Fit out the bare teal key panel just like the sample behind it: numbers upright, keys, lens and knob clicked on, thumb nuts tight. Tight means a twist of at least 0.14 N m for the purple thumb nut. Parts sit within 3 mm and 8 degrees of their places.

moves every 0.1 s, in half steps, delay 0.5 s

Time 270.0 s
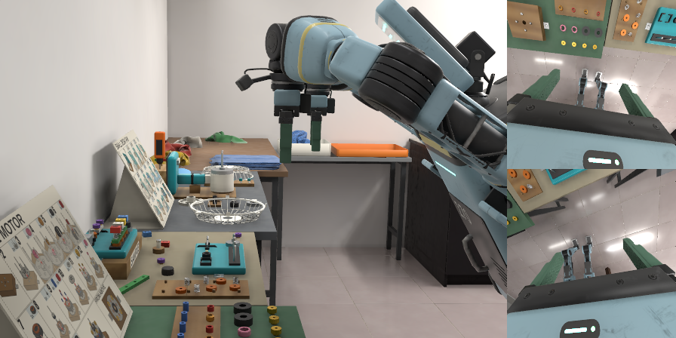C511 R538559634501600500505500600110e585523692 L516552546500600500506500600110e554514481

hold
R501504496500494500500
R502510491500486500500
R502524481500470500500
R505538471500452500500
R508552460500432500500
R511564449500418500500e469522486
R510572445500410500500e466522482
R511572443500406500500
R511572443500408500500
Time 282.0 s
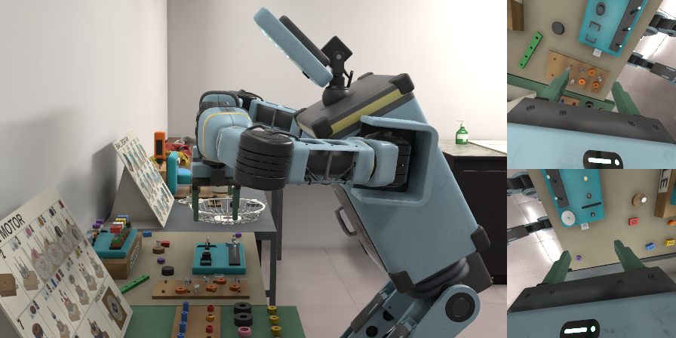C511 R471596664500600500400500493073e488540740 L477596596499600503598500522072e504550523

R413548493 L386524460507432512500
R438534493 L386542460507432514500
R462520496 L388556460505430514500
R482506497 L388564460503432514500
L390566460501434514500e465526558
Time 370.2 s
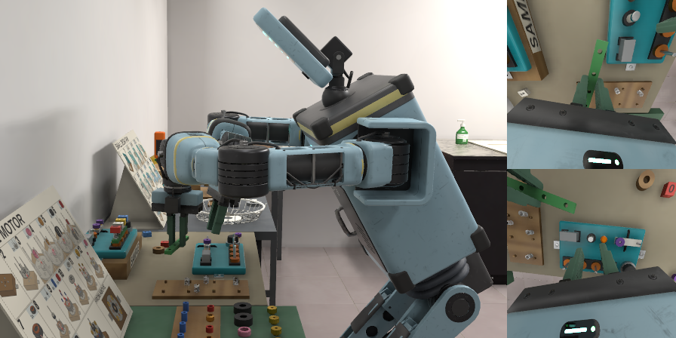C511 R476612631478597490457500590030e477555714 L458613604499600500599501483015e495557537

R526526613516434495500e565508583 L546508534502490498500
R521536595514444495500e555514563 L527512521500494498500
R516530567510460497500e542510544 L513506509
R508518542506474500500
R505508520504488500500
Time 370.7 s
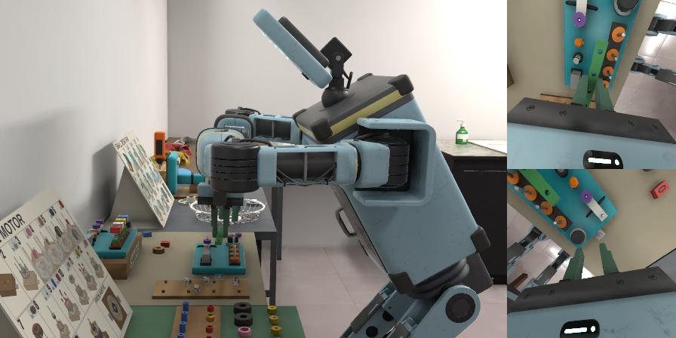C511 R485613664495599491409499541030e490554746 L482613623499600500600501500015e491556547

hold
L498500500
hold
hold
L500502500
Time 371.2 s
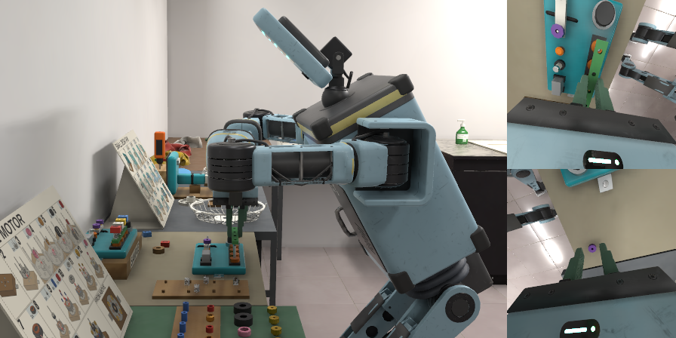C511 R490619686500600499400500496030e504556762 L489614628500600500600500505015e489557552

L498506500
L498510500
L500510500
L502510500
L500510500
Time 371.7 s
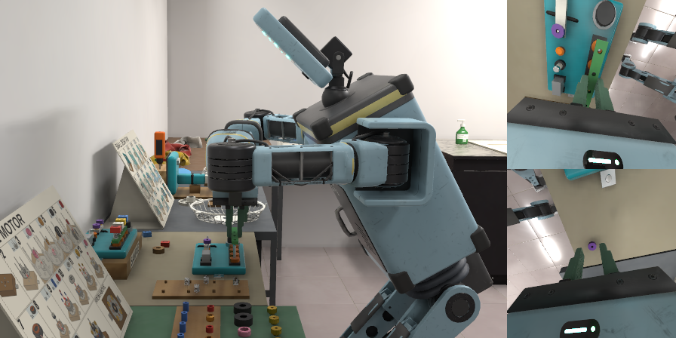C511 R490620687500600500400500495030e504556763 L488614628500600500600500506015e489557552

L500508500
hold
hold
hold
R501506510 L498504500
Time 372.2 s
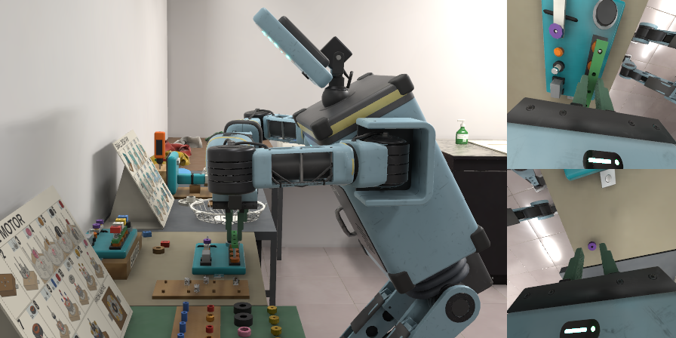C511 R490620687500600500400500495030e504556763 L488617628500600500600500505015e489559552

R499514518 L498512500
R501528516 L500522502
R501540512 L500528500
R500544506 L500524500
R500542502 L500516500
R500532500
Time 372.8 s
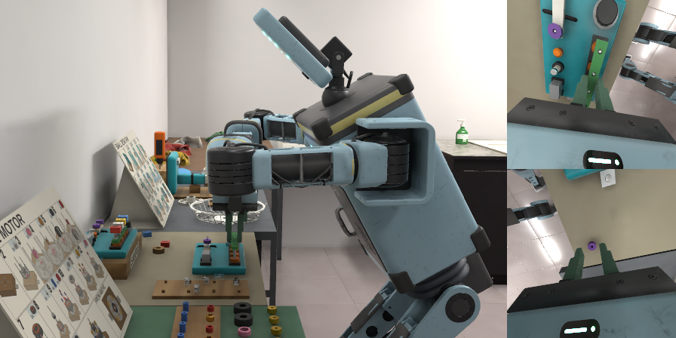C511 R490620688500600500400500495030e505557763 L488618628500600500600500505015e489560552

R500520498500500500470 L500502500500500502510
L500502500500500500509
hold
L500500500500500500500
hold
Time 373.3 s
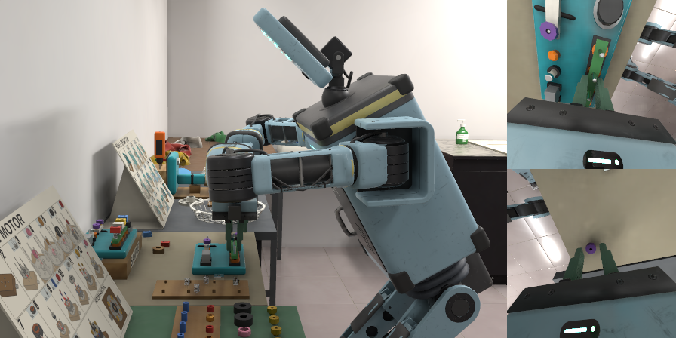C511 R490630690500600500400500495030e506561765 L488624628500600500600500505015e489563552

hold
hold
hold
hold
R500486500 L500488500
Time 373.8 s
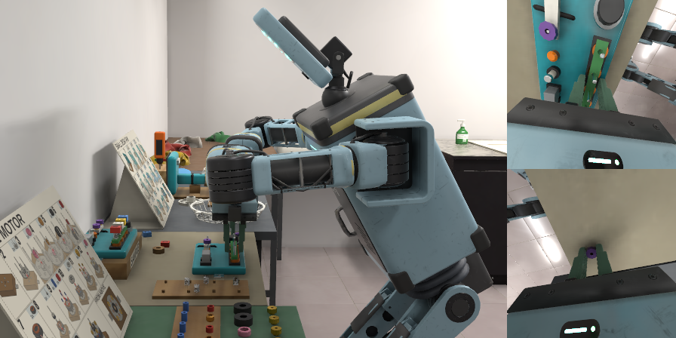C511 R490632690500600500400500495018e506563764 L488624628500600500600500505024e489563552

R498470500500496500500 L500474500
R496450494500484502500 L500458500
R493436484500470500500e487464491 L502450496500500500497
R487444475502448500500e475466479 L501460482500506500500
R480462465502426500500e466478470 L502478464500512500500
R478482457500410498500e462488462 L507492438500520500500
R475494453500404500500e460494456 L507496413500528500500
